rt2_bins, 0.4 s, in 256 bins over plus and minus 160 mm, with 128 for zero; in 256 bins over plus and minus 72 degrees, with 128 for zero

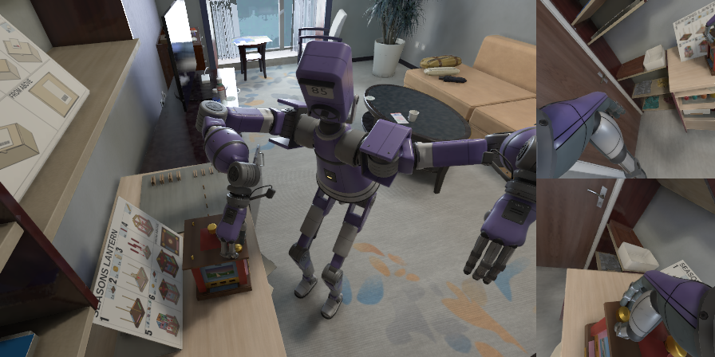R 546 -7 210, -5 -2 -100, 97 23 -5, 29, tips 15 24 124, 23 68 125, 5 68 124, -10 42 57. L 301 500 368, 0 0 -100, -100 0 0, 96, tips 15 12 123, 21 -106 124, 4 -106 125, -13 -107 122. Base. Camera 860 422 893, -57 -53 -63, -66 75 -4

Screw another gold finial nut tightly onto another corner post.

0 127 129 128 129 127 200 174 128 128 129 128 129 128 128 129 128 128 127 132 128 128 128 128 128 128 0 128 128 128 128 128 128 128 128 128 128 128 128 128 128 128
